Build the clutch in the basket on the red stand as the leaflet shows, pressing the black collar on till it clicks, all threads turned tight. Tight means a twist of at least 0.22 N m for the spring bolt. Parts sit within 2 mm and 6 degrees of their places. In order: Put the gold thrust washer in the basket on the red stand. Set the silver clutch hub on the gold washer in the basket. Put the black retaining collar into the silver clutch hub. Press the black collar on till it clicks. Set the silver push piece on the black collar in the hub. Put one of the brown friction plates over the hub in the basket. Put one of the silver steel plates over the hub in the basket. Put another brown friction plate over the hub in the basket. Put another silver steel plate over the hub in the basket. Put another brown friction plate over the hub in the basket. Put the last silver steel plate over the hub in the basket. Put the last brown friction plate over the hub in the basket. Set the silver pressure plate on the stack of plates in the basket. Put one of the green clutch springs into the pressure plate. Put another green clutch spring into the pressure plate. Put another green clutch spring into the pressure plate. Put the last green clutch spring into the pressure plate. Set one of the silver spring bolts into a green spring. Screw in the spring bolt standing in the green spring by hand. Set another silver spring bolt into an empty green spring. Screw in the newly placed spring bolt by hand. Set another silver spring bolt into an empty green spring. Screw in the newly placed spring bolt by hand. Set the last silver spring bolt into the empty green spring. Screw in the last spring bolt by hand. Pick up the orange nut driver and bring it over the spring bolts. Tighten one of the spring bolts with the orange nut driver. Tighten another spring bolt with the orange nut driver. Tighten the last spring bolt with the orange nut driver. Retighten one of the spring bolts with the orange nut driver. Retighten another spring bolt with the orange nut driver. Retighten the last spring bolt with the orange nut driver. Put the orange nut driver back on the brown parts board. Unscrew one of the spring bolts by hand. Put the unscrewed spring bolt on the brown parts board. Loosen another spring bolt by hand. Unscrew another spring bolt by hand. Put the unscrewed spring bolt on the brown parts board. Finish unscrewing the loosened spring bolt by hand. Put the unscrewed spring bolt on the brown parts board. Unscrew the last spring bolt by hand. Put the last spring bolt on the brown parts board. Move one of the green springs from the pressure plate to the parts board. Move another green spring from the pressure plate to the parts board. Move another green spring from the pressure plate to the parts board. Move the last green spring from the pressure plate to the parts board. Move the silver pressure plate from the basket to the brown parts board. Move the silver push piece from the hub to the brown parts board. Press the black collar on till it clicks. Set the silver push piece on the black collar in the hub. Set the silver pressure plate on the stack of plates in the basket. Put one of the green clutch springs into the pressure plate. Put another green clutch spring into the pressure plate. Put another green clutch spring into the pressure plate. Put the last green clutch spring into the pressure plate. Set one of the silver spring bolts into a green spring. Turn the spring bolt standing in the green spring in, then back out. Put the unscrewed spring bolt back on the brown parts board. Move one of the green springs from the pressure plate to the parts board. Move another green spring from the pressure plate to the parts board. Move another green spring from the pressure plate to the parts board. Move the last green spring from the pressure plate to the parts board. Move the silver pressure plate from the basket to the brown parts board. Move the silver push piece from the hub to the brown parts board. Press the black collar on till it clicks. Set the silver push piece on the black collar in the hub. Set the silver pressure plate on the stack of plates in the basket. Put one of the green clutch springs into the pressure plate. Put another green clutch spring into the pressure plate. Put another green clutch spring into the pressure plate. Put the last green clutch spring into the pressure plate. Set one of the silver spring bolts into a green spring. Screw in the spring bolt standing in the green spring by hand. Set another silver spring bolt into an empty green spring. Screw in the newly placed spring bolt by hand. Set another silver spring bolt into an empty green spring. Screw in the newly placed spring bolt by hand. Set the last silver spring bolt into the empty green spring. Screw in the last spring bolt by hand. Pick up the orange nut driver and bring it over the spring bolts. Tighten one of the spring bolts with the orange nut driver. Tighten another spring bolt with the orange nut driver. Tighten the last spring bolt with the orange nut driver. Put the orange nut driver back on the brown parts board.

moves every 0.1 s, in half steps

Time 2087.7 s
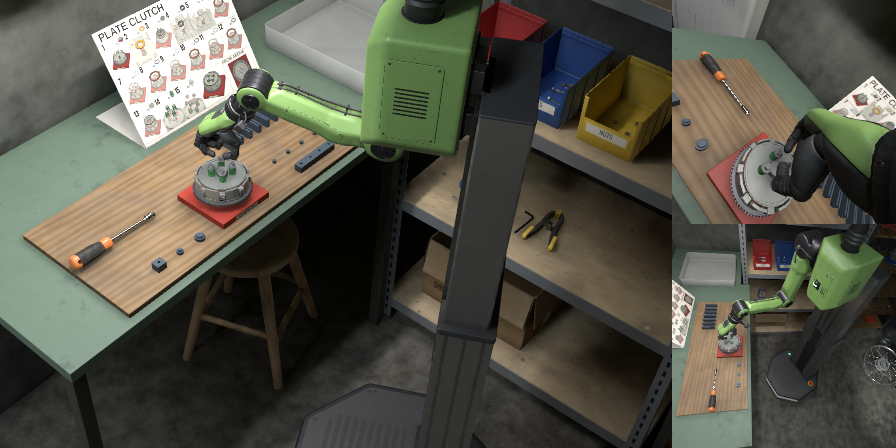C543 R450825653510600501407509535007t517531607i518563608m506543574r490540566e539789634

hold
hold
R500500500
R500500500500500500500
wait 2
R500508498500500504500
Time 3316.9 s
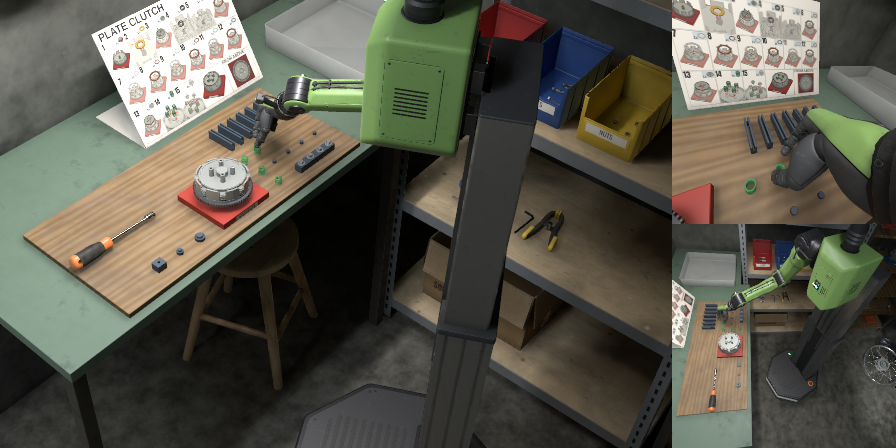C543 R468845699464592486483508598016t515525625i515569626m506544574r490540566e559781660

R478470457503484490500
R473468447507472490500t500498500
R471470442509466489500
R471470440510464491500
R471470440510464491500
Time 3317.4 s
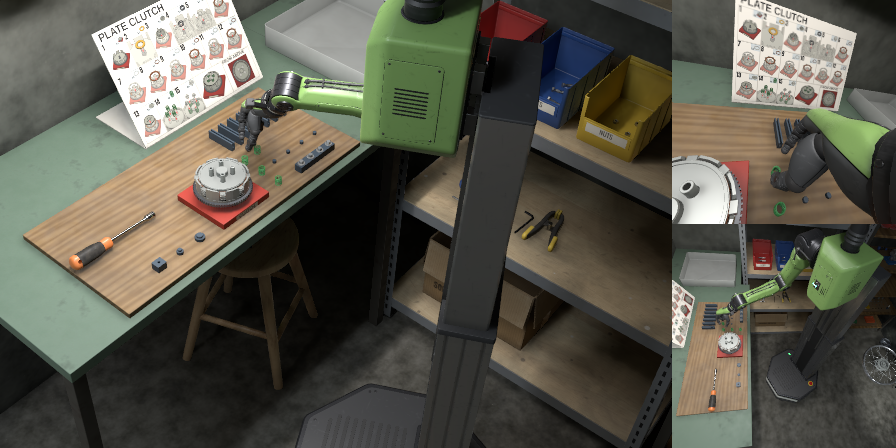C543 R461837685476596485459504591019t515523624i515571626m506544574r490540566e556783655

R473470439510464491500
R472470437510464491500
R472472437512462491500
R474472437510462491500
R474474437510464491500
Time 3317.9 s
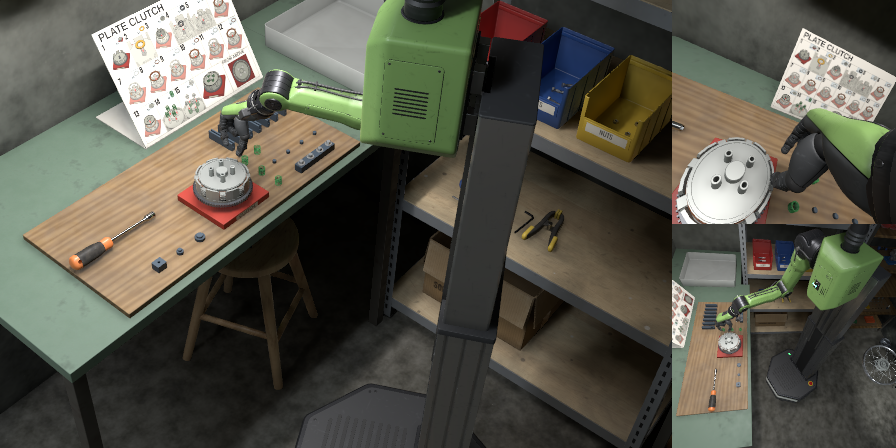C543 R455829670488599489432500573020t515523624i515571626m506544574r490540566e552787647

R477478439510466493500
R481486443508466494500
R485494451506472494500
R490498465504480496500
R493500480502488498500
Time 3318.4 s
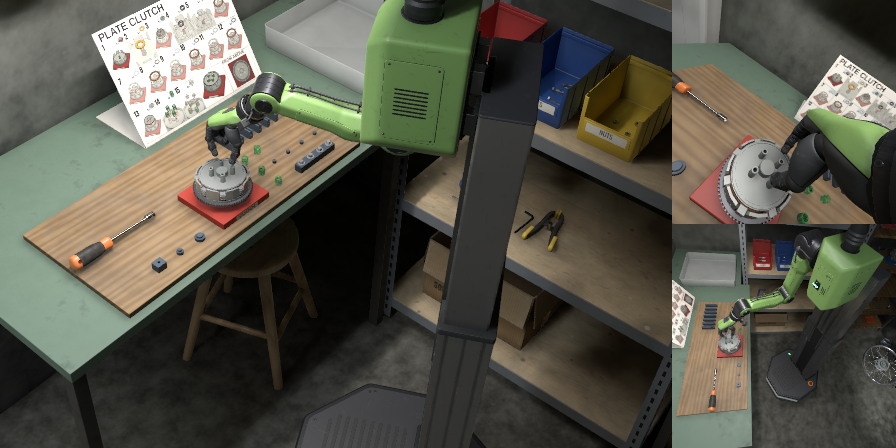C543 R452827659496600493416500555020t515523624i515571626m506544574r490540566e547789638

hold
R500502496
R500502498
hold
hold
hold
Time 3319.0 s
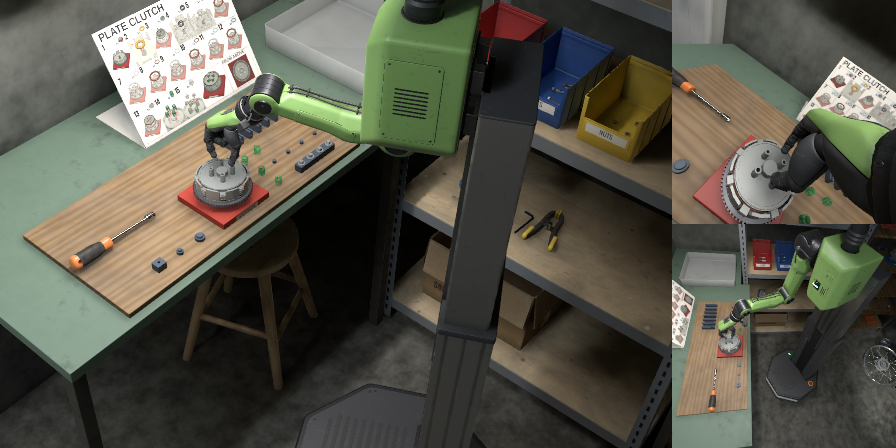C543 R451827658496600493416500554020t515523624i515571626m506544574r490540566e546789637

R500508496t500499500i500501500
R498518494498500502500
R498524492
R500526494498502502500
R500522496498502500500
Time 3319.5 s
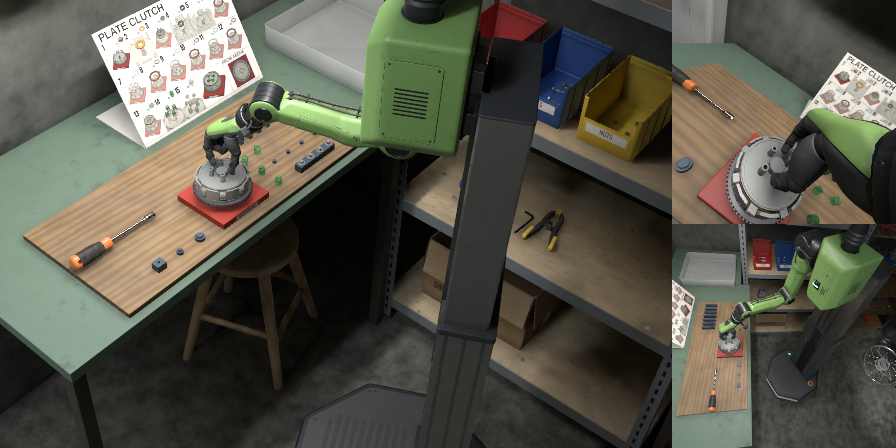C543 R451832657494599491416500554021t515522624i515572626m506544574r490540566e547790636

R500518500
R498512500500500500500
R500512500
hold
hold
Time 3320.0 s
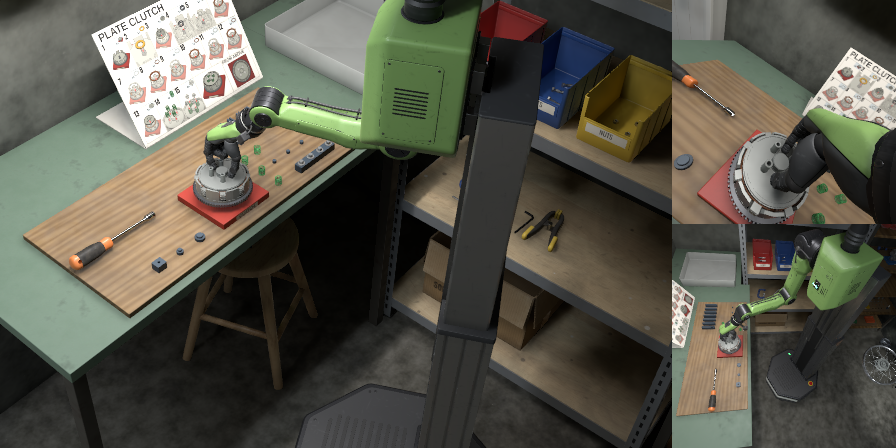C543 R451835657495599491416501554021t515522624i515572626m506544574r490540566e547790635

R500500500
Rt500506500i500493500
hold
Ri500492499
Rt500505500i500497499
Rt501503499i501494498
Rt501510497i502488497m500500498r500501498
Rt502516495i503482495m500500497r500500497
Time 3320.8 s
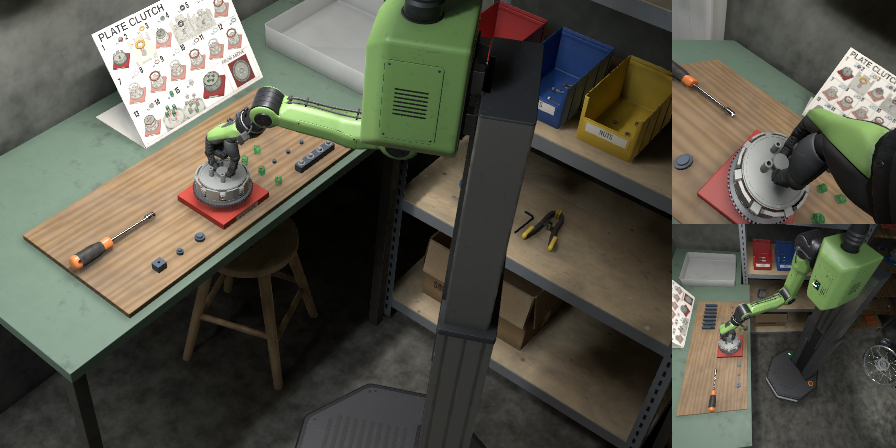C543 R451835657495599491416501554012t515527624i515565625m506544574r490540565e547790635

Rt502518495i503482494m500500497r500500497
Rm500500497r500500497
Rm500500497r500500497
Rm500500497r500500497
Rm500500497r500500497
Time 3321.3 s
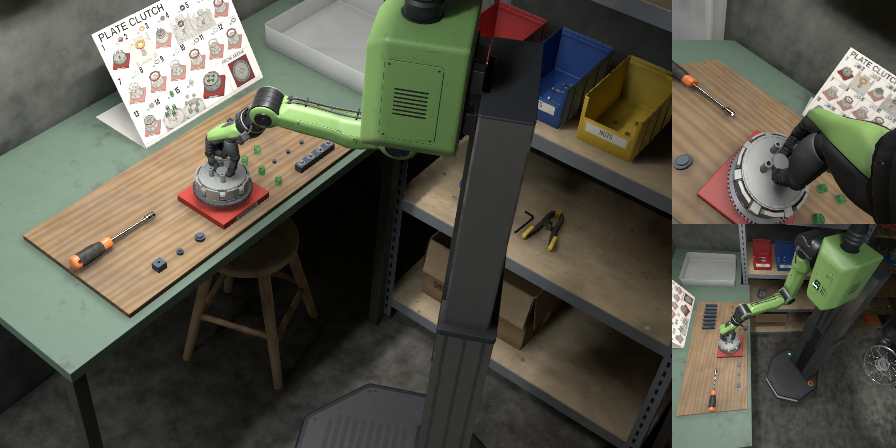C543 R451835657495599491416501554011t515528624i516564625m506544569r490540560e547790636

hold
Ri502483495m500500497r500501497
hold
Rm500500497
Rr500501499
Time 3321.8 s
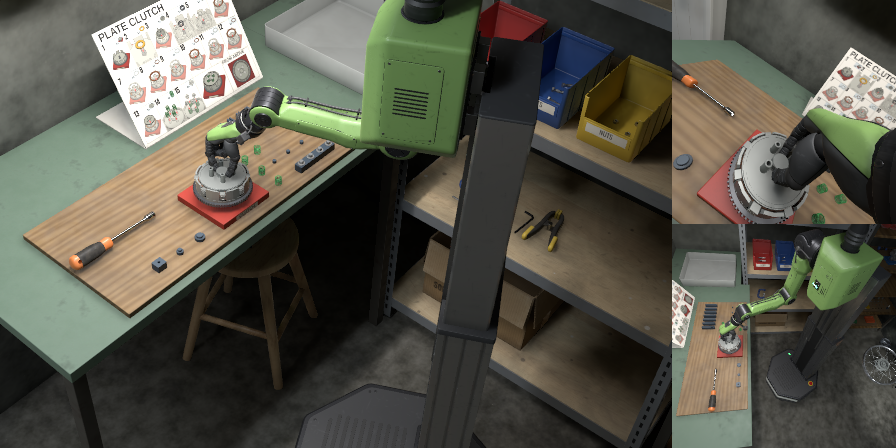C543 R451835657495599491416500554011t515528624i516564626m506544564r490541557e547790636

R500498498
R500496498m500501499r499502499
R500492498
R500490500
R500488500
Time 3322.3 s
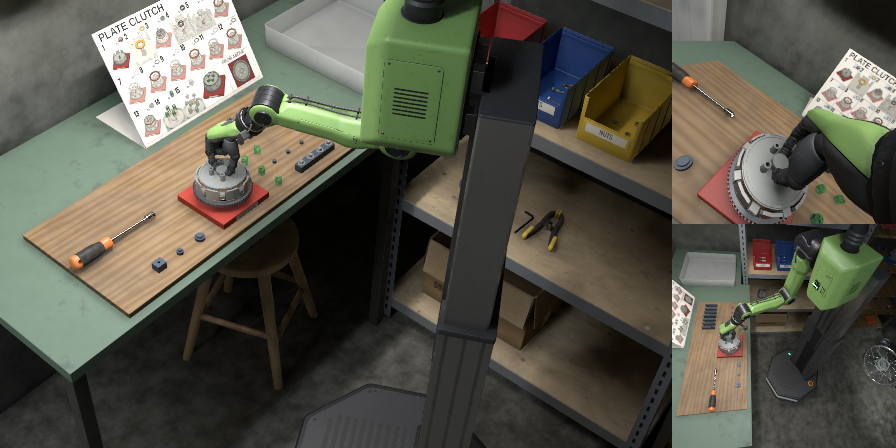C543 R451834657495599491416501554012t515528624i516564626m506545563r489544555e547790636

R500490500
R500492498
hold
hold
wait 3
R500496500
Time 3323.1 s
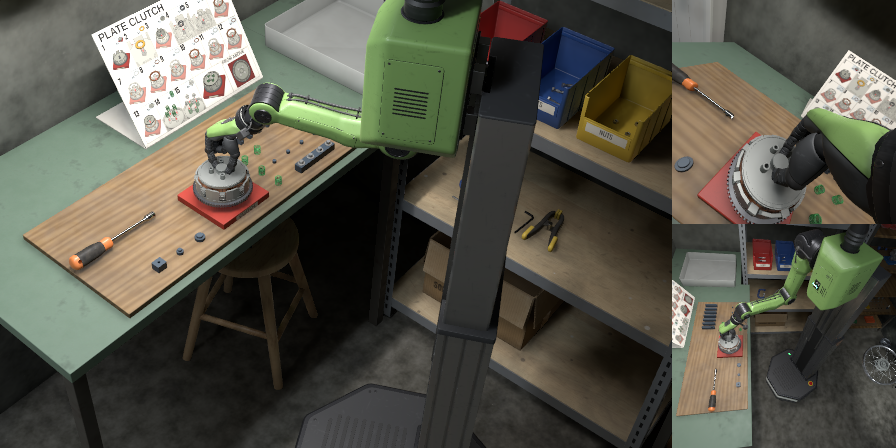C543 R451833657495599491416500554012t515528624i516564626m506545563r489544555e547790636

R500492500
R500488500
R500488500
R500488500
R500488500
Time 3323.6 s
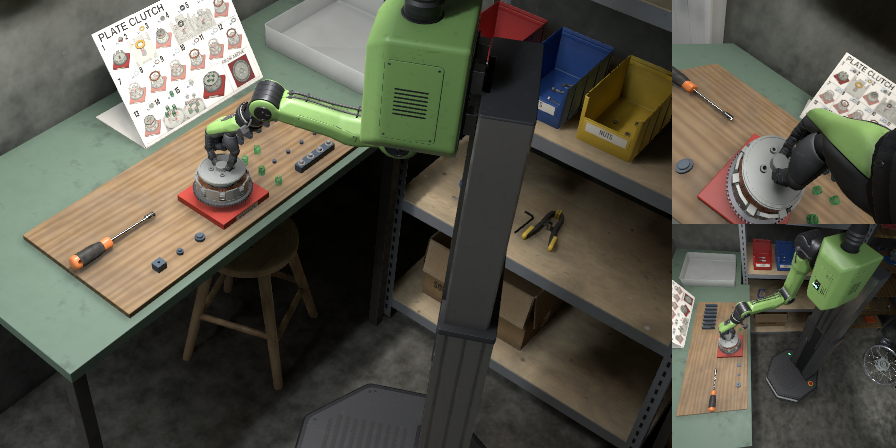C543 R451830657495599491416500554012t515528624i516564626m506545563r489544555e547790636

R500488498
R500488498
R500488500
R500490500
R500490500
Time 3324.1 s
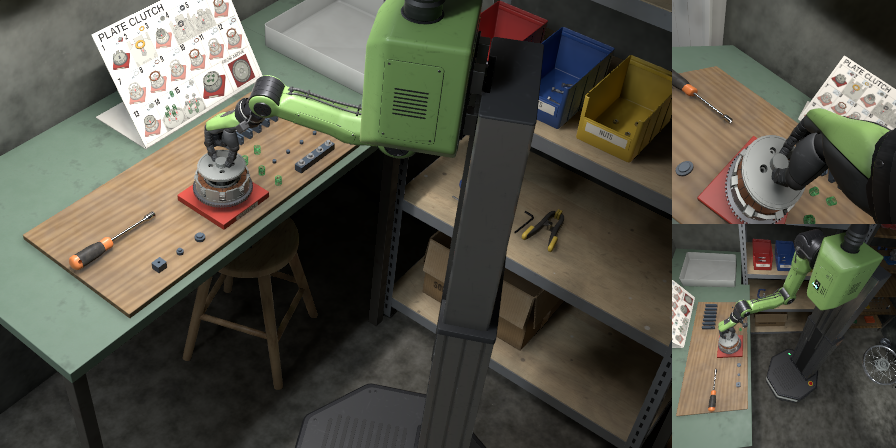C543 R451828657495599491416500555012t515528624i516564626m506545563r489544555e546789636

R500490500500500500500
hold
hold
hold
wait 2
R496492504502500500500t503517495
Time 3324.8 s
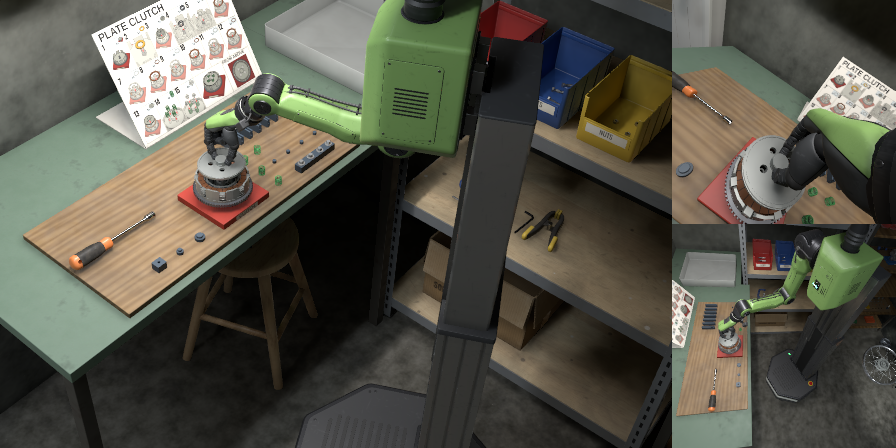C543 R451826657495600492416500555012t515528624i516564626m506545563r489544555e546789637

R489488513
R472486534504504504500
R457492551504506506500
R446500567504510506500
R440510573504512504500
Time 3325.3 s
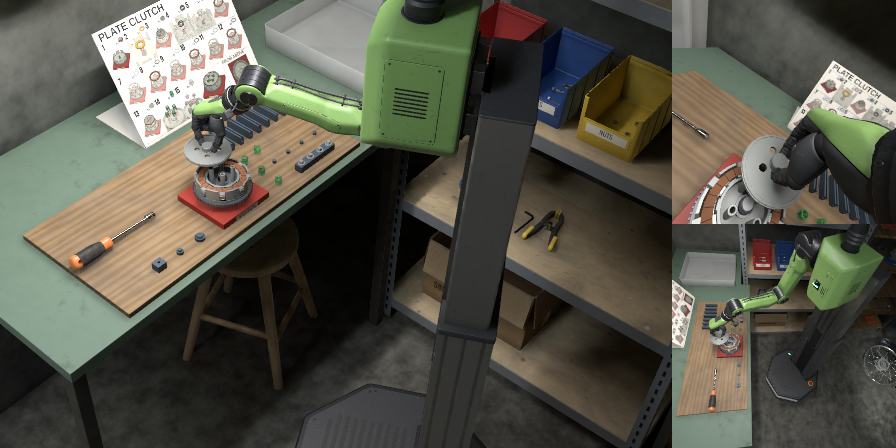C543 R441825669491600496419496559011t517528624i516564626m506545563r489544555e539788642

R444526573502512500500
R450544569500512498500
R456562565498512498500
R459570558496512498500
R465570550496510498500
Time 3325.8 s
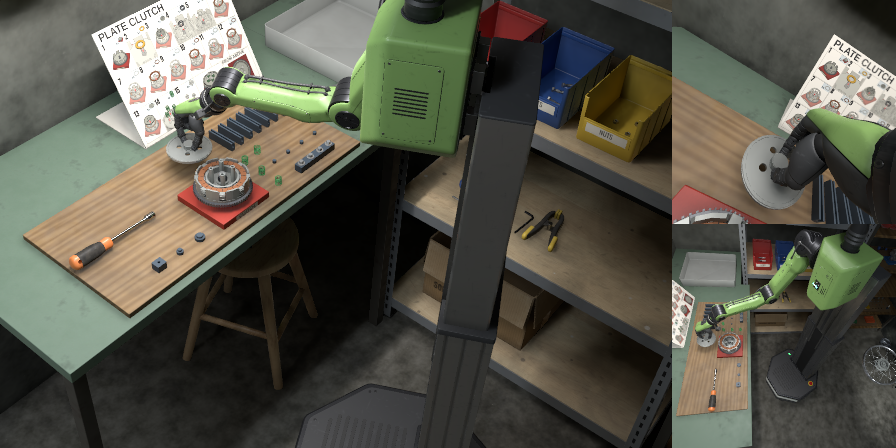C543 R428839685493600494426499567011t517528624i516564626m506545563r489544555e522782649

R470564540496508500500
R481550527496506500500
R491532517498504500500
R498514508
hold
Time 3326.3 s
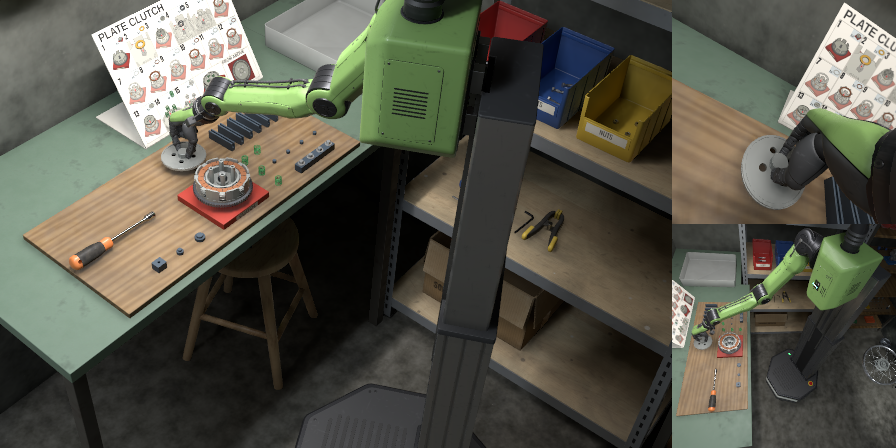C543 R425849690493599492428500570011t517528624i516564626m506545563r489544555e511776651

Rt500517495
hold
hold
R498506500
R498512500502498500500
